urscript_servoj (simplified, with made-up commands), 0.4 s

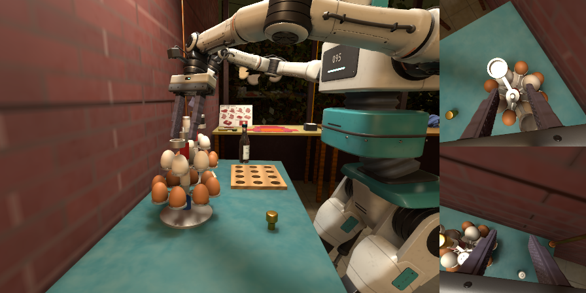R joints 108 59 -97 89 -95 73 29, 612 -360 313, 50 2 -87, 5 -100 1, 59. L joints 101 2 -99 58 -94 97 115, 587 75 241, 17 30 -94, 87 -49 0, 51. Torso joints 291. Base. Camera 483 698 339, 1 -98 -21, -100 0 -1
right: servoj([1.8884, 1.0340, -1.6863, 1.5609, -1.6607, 1.2681, 0.5014])
right: rq_move(137)
left: servoj([1.7598, 0.0349, -1.7350, 1.0132, -1.6424, 1.6891, 2.0019])
left: rq_move(154)
set_torso([0.291])
set_base([0.000, 0.000, 0.0000])

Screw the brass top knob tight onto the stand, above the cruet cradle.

right: servoj([1.8885, 1.0350, -1.6861, 1.5616, -1.6606, 1.2680, 0.5011])
left: servoj([1.7708, 0.0221, -1.7275, 1.0145, -1.6343, 1.7034, 2.0131])
